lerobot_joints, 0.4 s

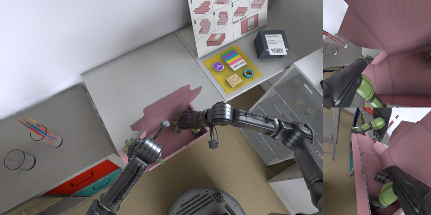R joints 43 35 -49 107 55 -70 1, 471 -84 17, 0 0 -100, 62 78 0, 48, tips 15 14 124, 21 76 125, 4 78 125, -13 80 121, -27 82 109. L joints 63 29 -68 104 51 -104 90, 460 101 43, -31 -14 -94, -84 -42 34, 96, tips 15 37 106, 21 -127 108, 4 -127 109, -12 -124 109, -30 -121 89. Torso joints 389. Base. Camera 286 116 903, 34 -17 -92, -49 -87 -2
{"right_j1.pos": 42.5, "right_j2.pos": 35.0, "right_j3.pos": -48.9, "right_j4.pos": 106.5, "right_j5.pos": 55.3, "right_j6.pos": -70.1, "right_j7.pos": 0.5, "right_grip.pos": 50, "right_thumb_x.pos": 15.1, "right_thumb_y.pos": 14.1, "right_thumb_z.pos": 124.0, "right_index_x.pos": 21.4, "right_index_y.pos": 75.6, "right_index_z.pos": 124.9, "right_middle_x.pos": 3.6, "right_middle_y.pos": 78.4, "right_middle_z.pos": 124.6, "right_ring_x.pos": -12.7, "right_ring_y.pos": 79.9, "right_ring_z.pos": 121.4, "right_little_x.pos": -27.4, "right_little_y.pos": 81.8, "right_little_z.pos": 109.4, "left_j1.pos": 63.0, "left_j2.pos": 29.1, "left_j3.pos": -67.7, "left_j4.pos": 103.8, "left_j5.pos": 51.1, "left_j6.pos": -104.0, "left_j7.pos": 89.8, "left_grip.pos": 100, "left_thumb_x.pos": 15.2, "left_thumb_y.pos": 37.4, "left_thumb_z.pos": 105.6, "left_index_x.pos": 21.3, "left_index_y.pos": -127.2, "left_index_z.pos": 108.3, "left_middle_x.pos": 3.7, "left_middle_y.pos": -126.9, "left_middle_z.pos": 109.2, "left_ring_x.pos": -12.4, "left_ring_y.pos": -124.5, "left_ring_z.pos": 109.2, "left_little_x.pos": -29.6, "left_little_y.pos": -120.7, "left_little_z.pos": 88.6, "t1.pos": 388.6, "forward.pos": 0.0, "left.pos": 0.0, "turn_left.pos": 0.0}

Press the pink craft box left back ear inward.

{"right_j1.pos": 42.3, "right_j2.pos": 34.7, "right_j3.pos": -49.7, "right_j4.pos": 105.6, "right_j5.pos": 54.6, "right_j6.pos": -70.6, "right_j7.pos": 0.3, "right_grip.pos": 55, "right_thumb_x.pos": 15.1, "right_thumb_y.pos": 14.0, "right_thumb_z.pos": 124.9, "right_index_x.pos": 20.3, "right_index_y.pos": 83.2, "right_index_z.pos": 125.9, "right_middle_x.pos": 4.7, "right_middle_y.pos": 80.4, "right_middle_z.pos": 125.6, "right_ring_x.pos": -12.8, "right_ring_y.pos": 80.1, "right_ring_z.pos": 121.4, "right_little_x.pos": -27.6, "right_little_y.pos": 82.4, "right_little_z.pos": 108.9, "left_j1.pos": 63.1, "left_j2.pos": 37.3, "left_j3.pos": -65.2, "left_j4.pos": 106.7, "left_j5.pos": 53.3, "left_j6.pos": -100.7, "left_j7.pos": 83.5, "left_grip.pos": 100, "left_thumb_x.pos": 15.2, "left_thumb_y.pos": 23.2, "left_thumb_z.pos": 116.9, "left_index_x.pos": 21.3, "left_index_y.pos": -113.6, "left_index_z.pos": 119.4, "left_middle_x.pos": 3.8, "left_middle_y.pos": -114.6, "left_middle_z.pos": 120.6, "left_ring_x.pos": -12.4, "left_ring_y.pos": -113.3, "left_ring_z.pos": 118.1, "left_little_x.pos": -28.0, "left_little_y.pos": -109.8, "left_little_z.pos": 98.5, "t1.pos": 386.8, "forward.pos": 0.1, "left.pos": 0.0, "turn_left.pos": 0.0}
